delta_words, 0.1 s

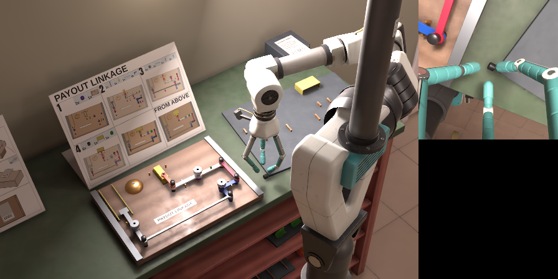R 99 1343 1263, 0 100 0, 87 0 49, 26, tips 0 -20 200, 17 9 200, -16 9 200. Base. Camera 1395, -3 70 72, 100 4 0

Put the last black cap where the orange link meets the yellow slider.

R right 1 down 2 close 1t500500500i500500500m500500500 B500500500
